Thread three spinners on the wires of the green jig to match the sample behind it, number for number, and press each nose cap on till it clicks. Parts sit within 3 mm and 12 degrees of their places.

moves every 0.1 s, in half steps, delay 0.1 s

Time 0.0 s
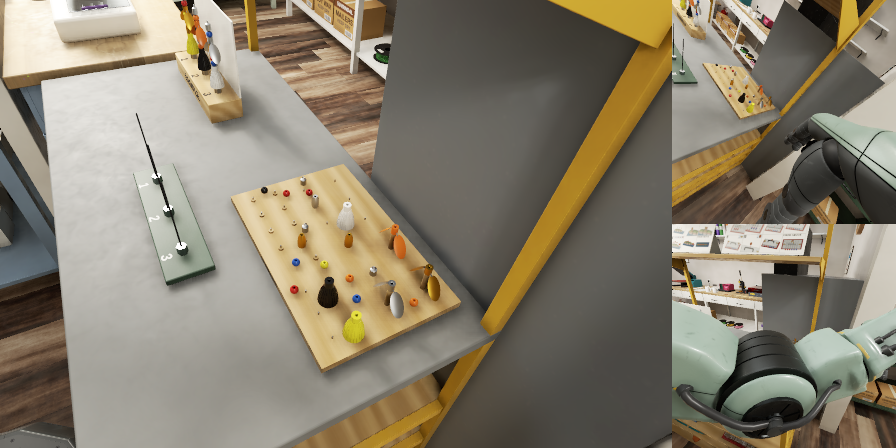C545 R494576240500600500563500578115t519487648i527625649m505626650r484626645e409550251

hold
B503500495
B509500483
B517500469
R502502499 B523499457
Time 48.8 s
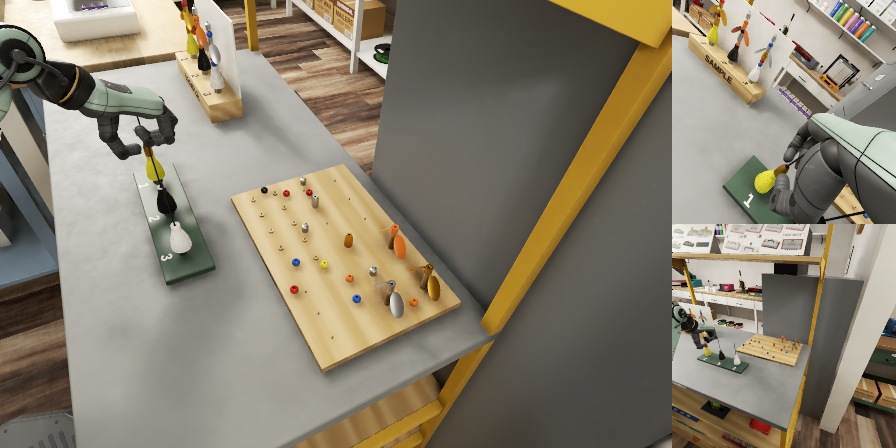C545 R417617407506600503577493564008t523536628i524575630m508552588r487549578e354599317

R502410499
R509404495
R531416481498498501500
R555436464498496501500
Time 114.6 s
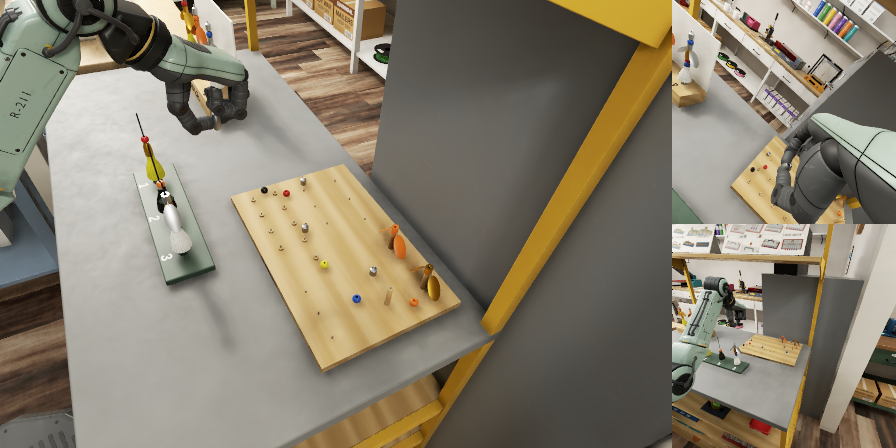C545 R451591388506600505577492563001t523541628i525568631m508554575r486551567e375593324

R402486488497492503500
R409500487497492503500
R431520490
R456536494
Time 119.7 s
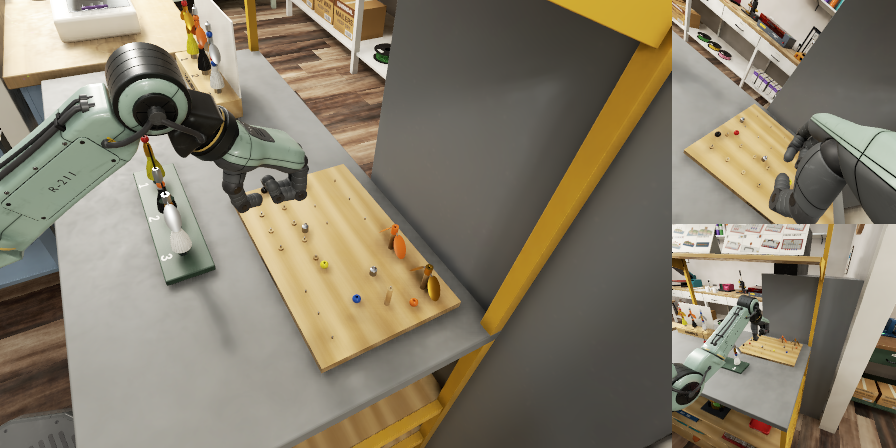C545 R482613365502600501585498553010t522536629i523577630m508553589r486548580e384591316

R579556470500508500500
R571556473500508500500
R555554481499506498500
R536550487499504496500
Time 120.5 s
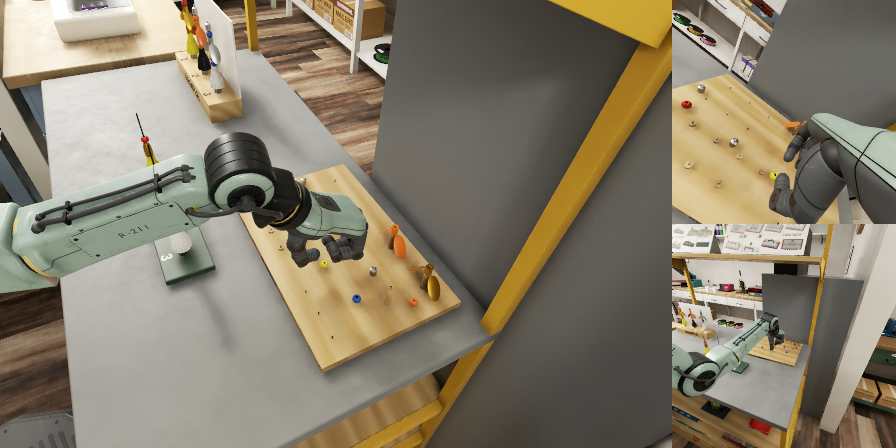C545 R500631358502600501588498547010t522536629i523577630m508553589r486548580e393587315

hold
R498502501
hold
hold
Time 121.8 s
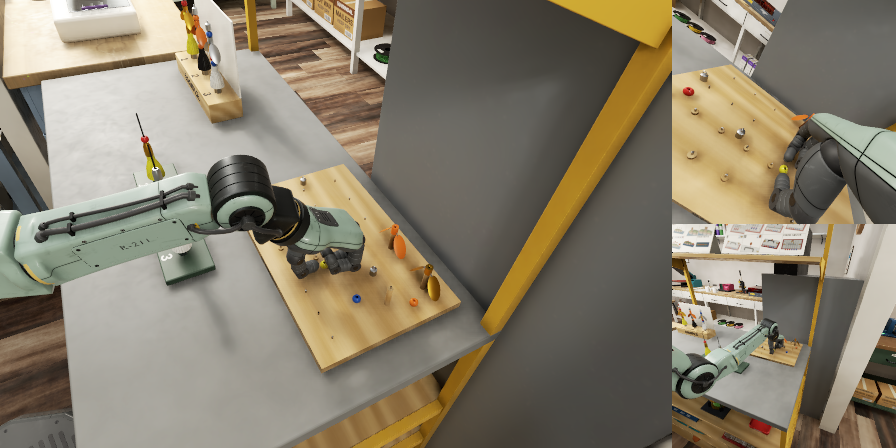C545 R500639358502600501588498547010t522536629i523577630m508553589r486548580e392588315

R500502500i501495500
Rt500502500i500495500
hold
Rt500502500i500496500
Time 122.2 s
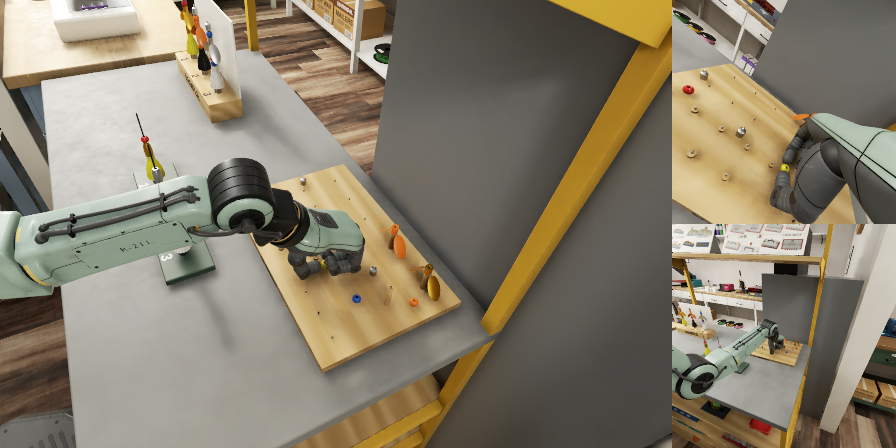C545 R500639358502600501588498547002t522540629i524570630m508553589r486548580e392588315

Rt500503500i500500501
Rt500500499i500499499
Rt500502498i500497498m500500498r500500498
Rt500504497i501494497m500499496r500500496
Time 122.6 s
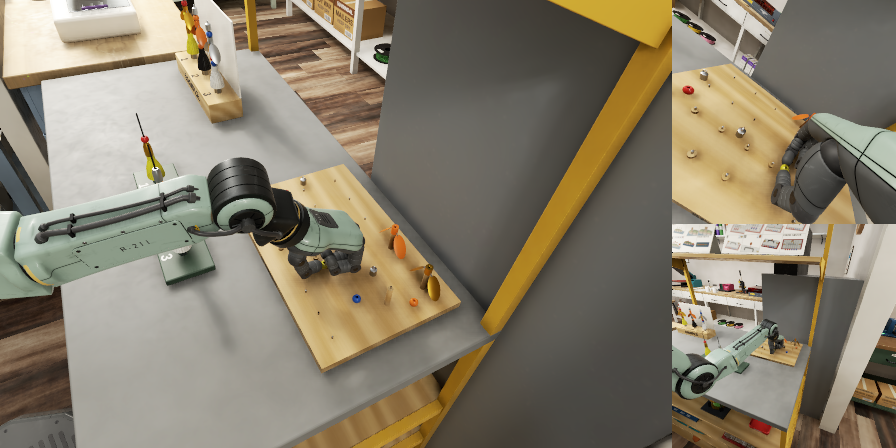C545 R500639358502600501588498547001t522541628i524570630m508553589r486548580e392588315

Rt501505498
Rt501506498i501494498m500500496r500500496
Rm500500496r500500497
Rm500500496r500500497
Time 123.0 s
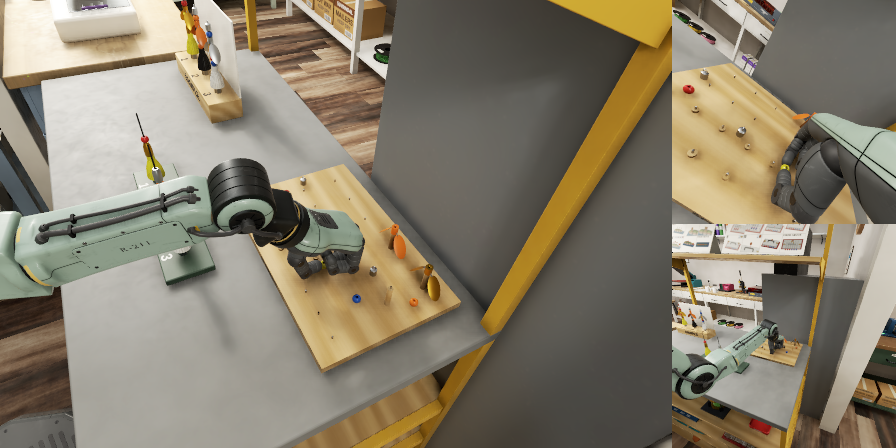C545 R500639358502600501588498547000t522542628i525568630m508552584r486548574e392588315

Rm500500496r500501497
R500498500m500500496r500501497
R500490500
R500478500m500500497r500501497
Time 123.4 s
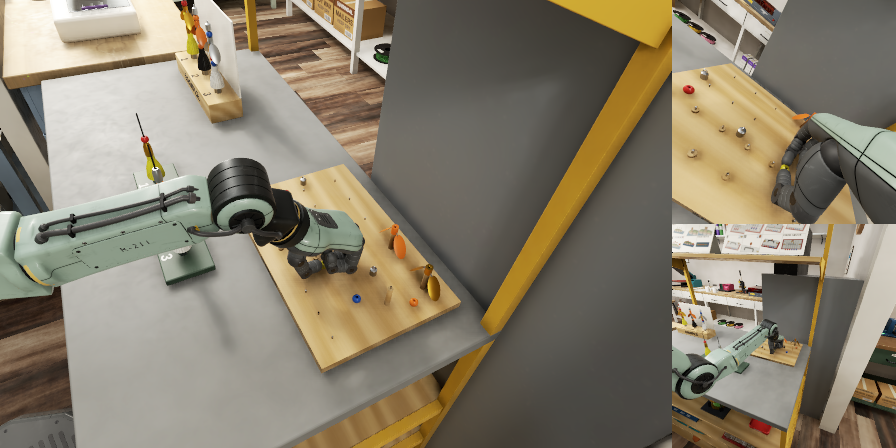C545 R500639358502600501588498547000t522542628i525568630m508552579r486549571e392588315

R498458501
R495440504m500501498r500501498
R486422509501498502500
R472410518501496502500m500502499r500502499
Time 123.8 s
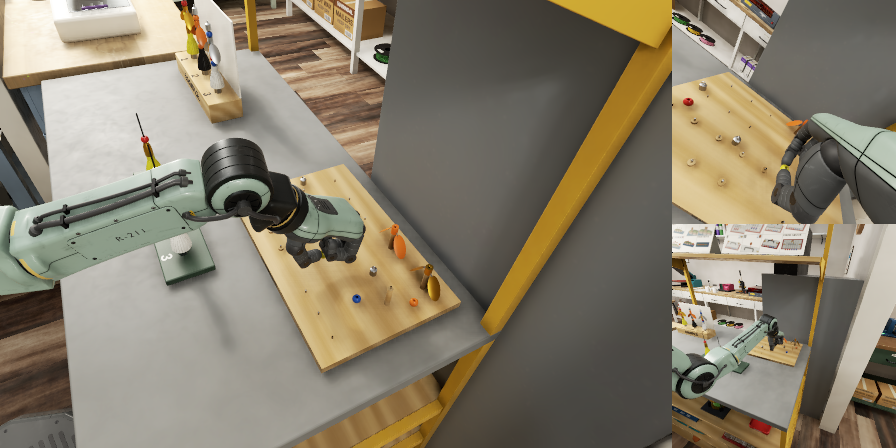C545 R499628358502600501588498547000t522542628i525568630m508553577r486550568e392587316

R455414529500494500500
R439426538498492501500
R427438545499490503500
R420446549501490502500
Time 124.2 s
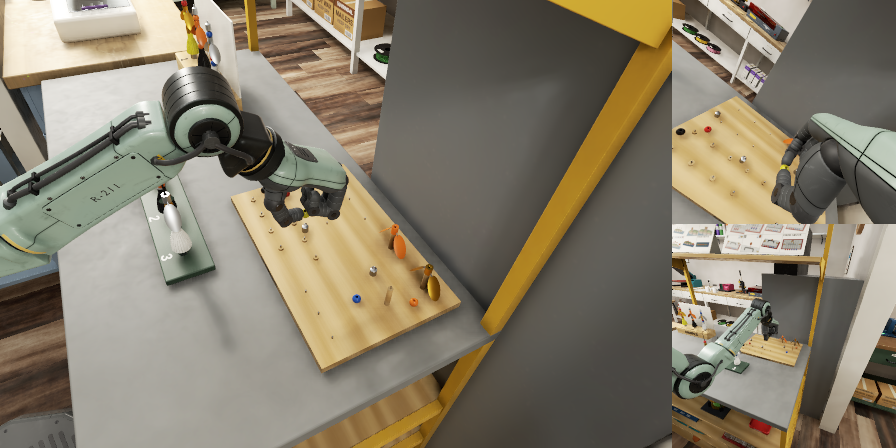C545 R486609366503600501585497552000t522542628i525568630m508554576r486552567e388589318

R418456550501490502500
R414460551499490503500
R413466554499488504500
R413468554501488502500
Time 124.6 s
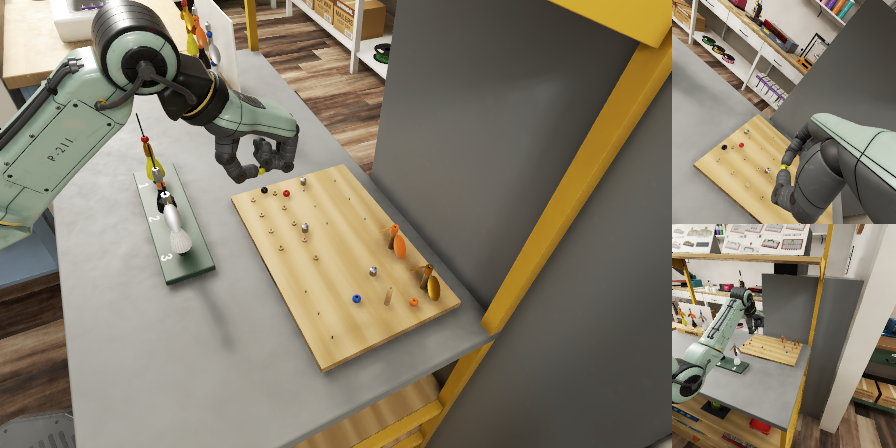C545 R467600378502600501581497559000t522542628i525568630m508554576r486552567e381591321

R413470554501488502500
R411474554499488503500
R412476556499488503500
R410480557501488502500
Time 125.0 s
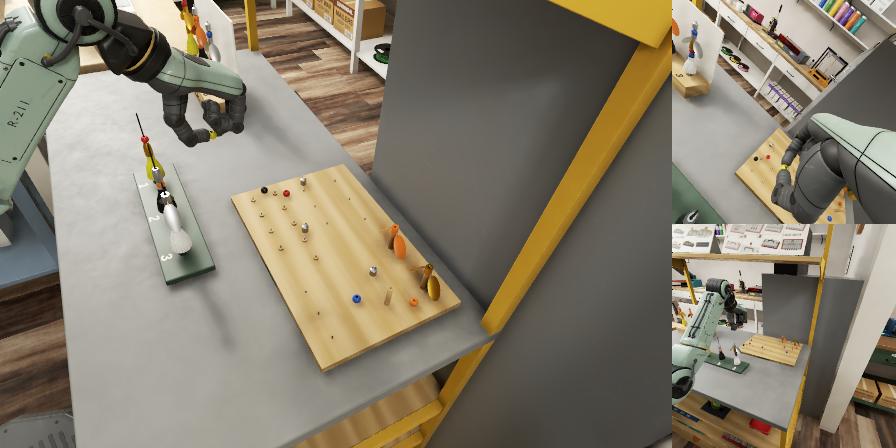C545 R448593389503600501576497565000t522542628i525568630m508554576r486552567e375593325

R407484556501488502500
R409488555501490502500
R413496554501490502500
R418506550501488502500
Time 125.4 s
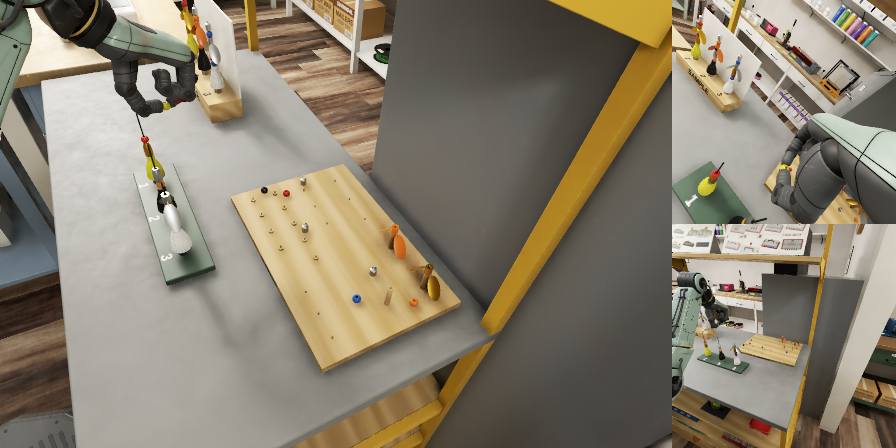C545 R430591400503600502571497570000t522542628i525568630m508554576r486552567e368594328

R437522539499490503500
R458532525
R479532512501498502500
R493526505
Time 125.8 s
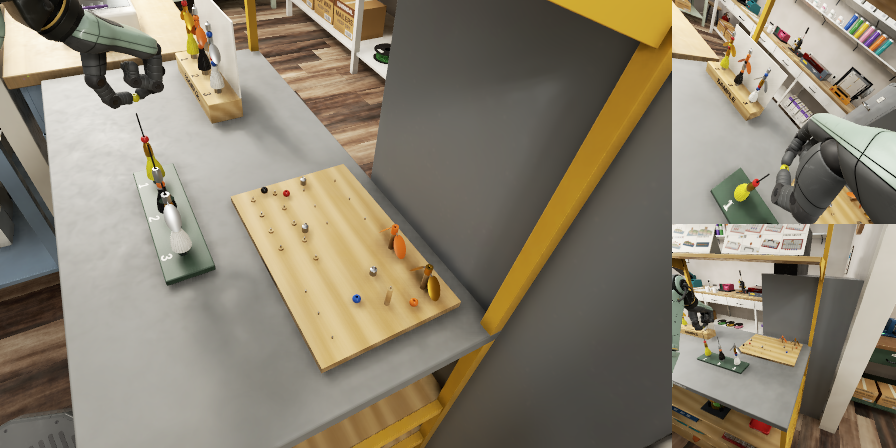C545 R418596407502600501567498574000t522542628i525568630m508554576r486552567e363595327

R498514501
hold
hold
hold
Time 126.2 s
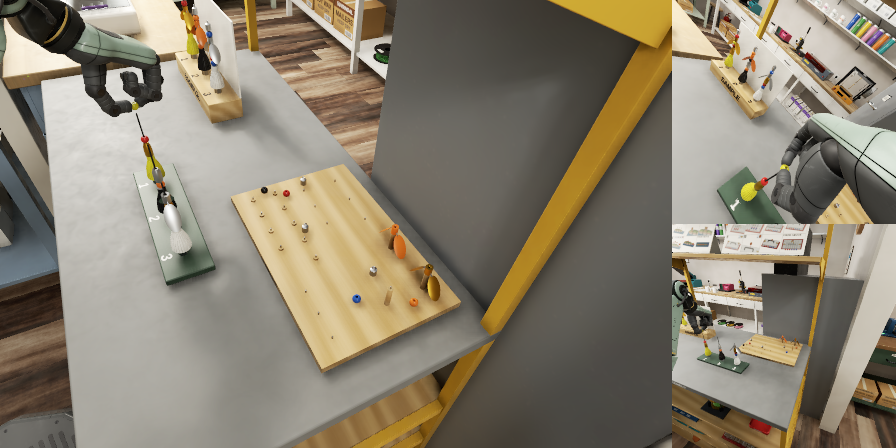C545 R417598408501600501567498574000t522542628i525568630m508554576r486552567e362596326

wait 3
R500504500
R500508500
R500510500
R500512500
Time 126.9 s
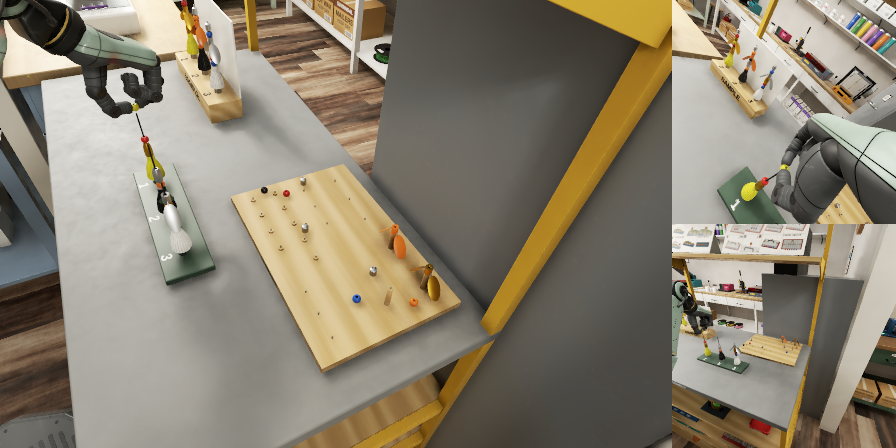C545 R417600408501600501567498574000t522542628i525568630m508554576r486552567e362596325

R500518500
R500522500
R500532500
R500542500t501505499i501495498
